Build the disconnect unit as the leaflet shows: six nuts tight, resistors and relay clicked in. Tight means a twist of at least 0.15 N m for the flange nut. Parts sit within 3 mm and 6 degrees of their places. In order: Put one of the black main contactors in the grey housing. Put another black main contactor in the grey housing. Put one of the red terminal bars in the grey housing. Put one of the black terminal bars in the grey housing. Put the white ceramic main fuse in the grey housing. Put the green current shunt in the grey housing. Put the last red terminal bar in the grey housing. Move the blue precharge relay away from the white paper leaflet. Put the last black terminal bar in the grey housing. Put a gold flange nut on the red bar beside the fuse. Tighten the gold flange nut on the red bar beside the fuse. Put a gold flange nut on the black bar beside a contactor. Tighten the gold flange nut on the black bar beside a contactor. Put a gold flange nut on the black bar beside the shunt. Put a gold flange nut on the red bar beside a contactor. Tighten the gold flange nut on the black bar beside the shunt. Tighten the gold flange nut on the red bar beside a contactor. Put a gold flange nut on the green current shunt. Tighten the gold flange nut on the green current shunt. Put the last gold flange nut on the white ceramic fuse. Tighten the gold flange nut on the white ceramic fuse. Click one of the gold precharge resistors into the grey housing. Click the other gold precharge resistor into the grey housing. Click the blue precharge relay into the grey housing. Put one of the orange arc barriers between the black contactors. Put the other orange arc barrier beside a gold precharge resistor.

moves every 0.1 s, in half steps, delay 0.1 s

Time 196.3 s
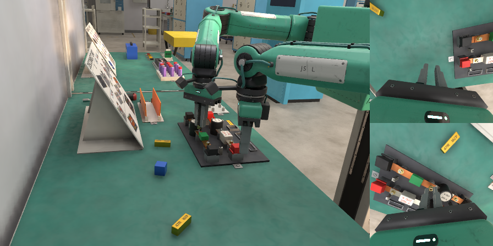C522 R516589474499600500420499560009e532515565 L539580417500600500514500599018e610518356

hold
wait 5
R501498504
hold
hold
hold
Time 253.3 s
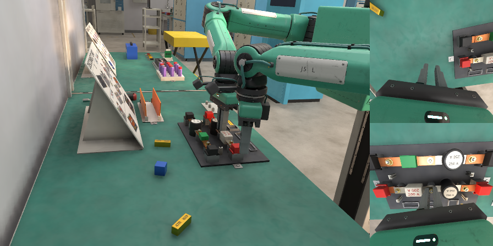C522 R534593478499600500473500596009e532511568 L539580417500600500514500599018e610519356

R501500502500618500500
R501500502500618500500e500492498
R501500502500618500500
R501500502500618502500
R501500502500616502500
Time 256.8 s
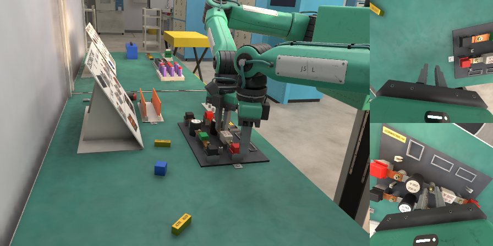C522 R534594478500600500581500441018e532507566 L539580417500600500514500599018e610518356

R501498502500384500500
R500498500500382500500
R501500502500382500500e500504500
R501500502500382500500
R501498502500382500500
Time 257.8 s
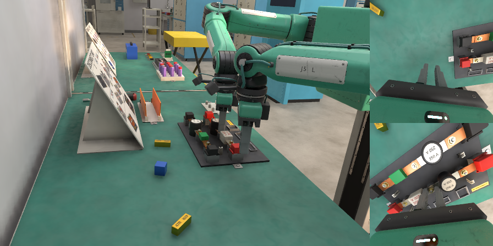C522 R534594478500600500502500600018e532512568 L539580417500600500514500599018e610519356

R501500502500382500500e500504500
R501498502498384500500
R501498502500382500500
R501498502500392500500
R502498500500430500500
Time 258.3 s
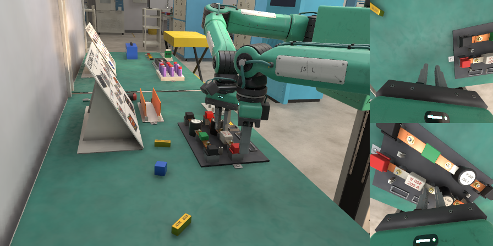C522 R534594478500600500412500548018e532513568 L539580417500600500514500599018e610519356

hold
R502500500500496500500
R501500502
hold
R501498502500500500482
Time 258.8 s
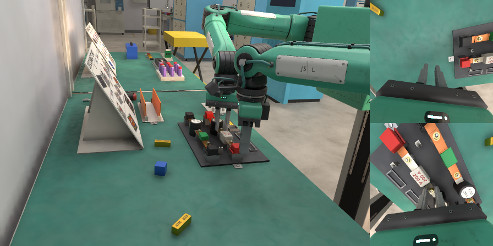C522 R534594478500600500402500519018e532514568 L539580417500600500514500599018e610519356

hold
hold
hold
R501498502500508500500
R501498502500550502500e500494498
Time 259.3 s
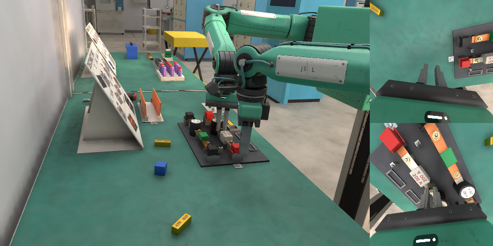C522 R534594478500600500402500518009e532514568 L539580417500600500514500599018e610519356

R501498502500592502500
R501498502500612500500
R501498502500616500500
R501498502500618500500e500492498
R501498502500616500500
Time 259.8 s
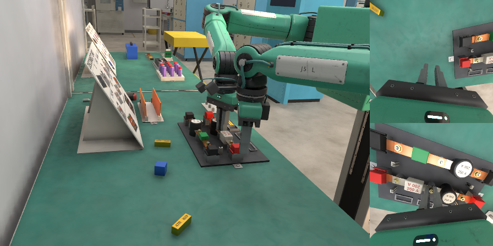C522 R534594478500600500444500583009e532513568 L539580417500600500514500599018e610519356

R501498502500618502500
R501498502500618502500
R501498502500618500500
R501498502500616500500e500492498
R501498502500616500500
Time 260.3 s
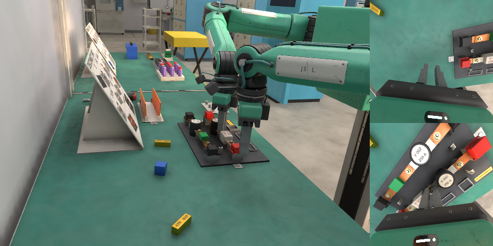C522 R534594478500600500548500588009e532511567 L539580417500600500514500599018e610519356

R501498502500620500500
R501498502500618502500
R501498502500618500500e501492496
R501498502500618500500
R501498502502616500500
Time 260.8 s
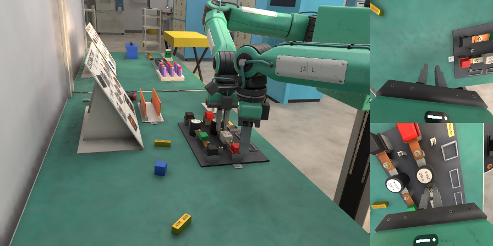C522 R534594478500600500600500498009e532509567 L539580417500600500514500599018e610519356

R503498503502618500500
R503498503500618500500
R503498503500618500500e501490494
R503498503500618500500
R503498503502618500500
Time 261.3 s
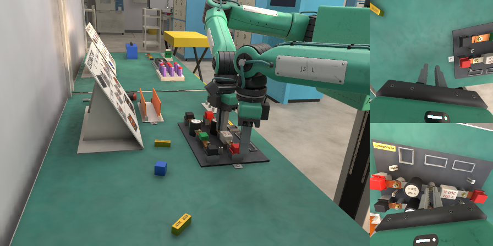C522 R534594478500600500545500411009e532507566 L539580417500600500514500599018e610519356

R503498503502616500500
R503498503500618500500
R503498503500608500500e502488492
R503498503500568500500
R503498503500524500500
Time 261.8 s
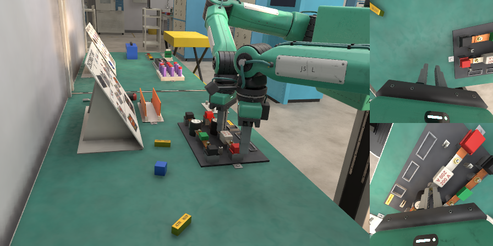C522 R534594478500600500443500418009e533504565 L539580417500600500514500599018e610518356

R503498503500504500500
hold
R503498503500500500510 L501498502500500500518
R503498503500500500509
hold
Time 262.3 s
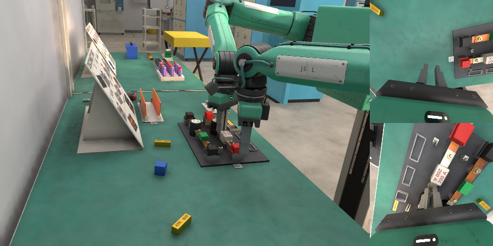C522 R534594478500600500434499425012e533503565 L539580417500600500514500599022e610518356

R500498502500498500500
R500498502500490500500 L500498500500498500500
R502498500500452500500 L487500485500488500500
R501498502500408500500 L471504466500474500500
R500498502500388500500 L449510439500454500500
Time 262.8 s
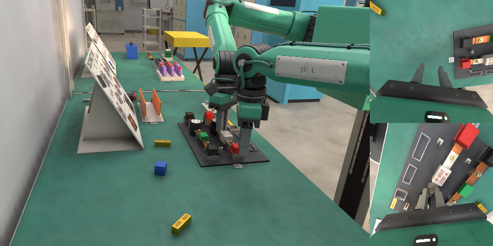C522 R534594478500600500447500415018e533504565 L538580415500600500510500599036e610519356

R501500502500384500500 L429514416500436500500
R502500500500382500500e498512500 L420516403500428502500
R502498500500382500500 L419514401498426501500
R501498502500382500500 L420514403498428501500
R501498504500382498500 L421518408498430501500e456508531
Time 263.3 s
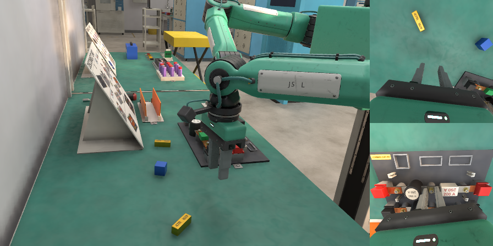C522 R534594478499600500548501412018e532507566 L520584393500600501456499590036e606521358

R501498502500382498500e499508504 L429526418498436501500
R501498502498384500500 L442532433497448503500
R502498500498382500500 L466536459497468503500
R501500502500382500500e499512498 L488534483500486502500
R501498502500382500500 L497518497
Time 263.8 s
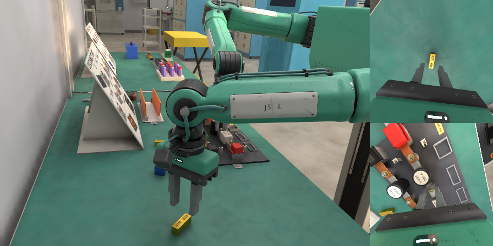C522 R534594478500600500600500502018e532509567 L503592374500600501417499556036e596525366

R503498503500384500500
R501498502500382500500e500506502
R501498502500382500500 L501496502
R501498502500382500500
R501498502500384498500
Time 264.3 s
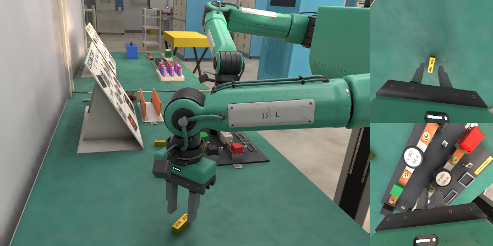C522 R534594478499600500543500590018e532511567 L502595373499600501417499555036e596527366

R500498502500384498500e500504502
R501500502500384500500
R502498500500382500500
R502498500500384500500
R501498502500382500500e500502502
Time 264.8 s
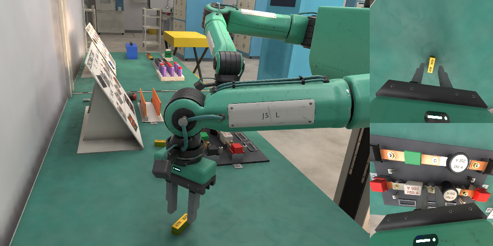C522 R534594478500600500441500581018e532512568 L502595373499600501417499555036e596527366

R501500502500390500500
R501498502500430500500
R501498502500474500500
hold
hold
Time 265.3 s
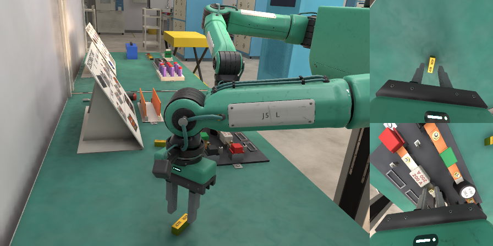C522 R534594478500600500402500518018e532513568 L502595373499600501417499555036e596527366

hold
hold
hold
L501496504
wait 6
R501498502500500500482
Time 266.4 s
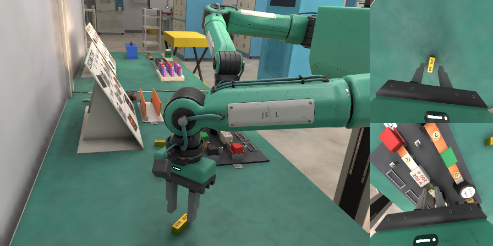C522 R534594478500600500402500519018e532513568 L502595373499600501417499555036e596527366

hold
hold
hold
R501498502500526500500 L503502503498498500500
R501498502500572500500 L503510503498496500500
R501498502500606500500 L503518503
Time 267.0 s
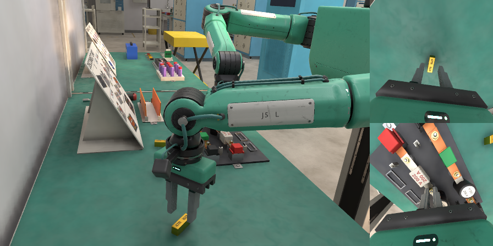C522 R534594478500600500403500525009e532513568 L502595373499600500416499555036e596527366

R501498502500616500500e500494498 L501522502500498500500
R501498502500618502500 L501518502
R501498502500618502500
R501498502500618502500 L503500503
R501498502500618500500
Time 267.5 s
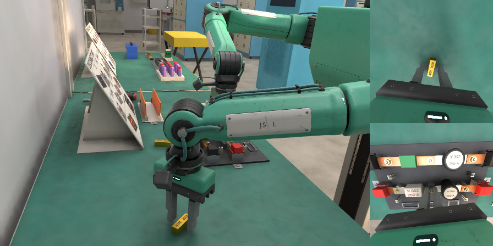C522 R534594478499600500473500596009e532512568 L503600373500600500415499553036e595529367

R501498502500616500500e500492498
R501498502500618500500
R501500502500618502500
R501500502500618502500
R501500502500616500500
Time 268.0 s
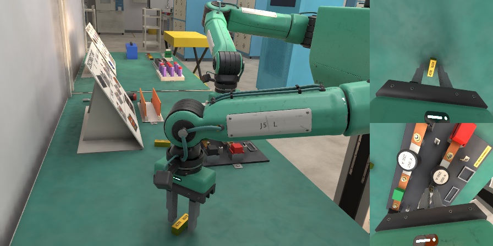C522 R534594478500600500573500568009e532510567 L503600373499600500415499553036e596529367

R501500502500618500500e500492498
R501500502500618500500
R501500502500616500500
R503500503500616500500
R503500503502616500500
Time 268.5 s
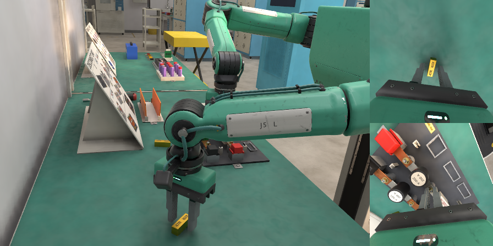C522 R534594478500600500594500466009e532509567 L503600373499600500415499553036e595529367

R503500503502618500500e501488494
R503500503500618500500 L501496502
R503498503500616500500
R503498503502618500500
R503498503502618500500
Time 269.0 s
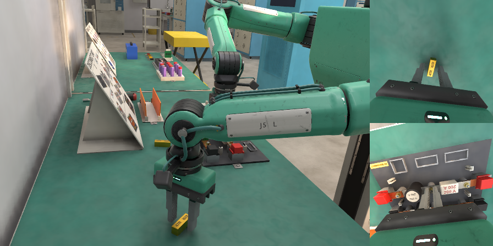C522 R534594478500600499514499401009e533506566 L503600373499600500415499553036e595529367

R503498503500618500500e501488494
R501498502500592500500
R501498502502548500500
hold
hold
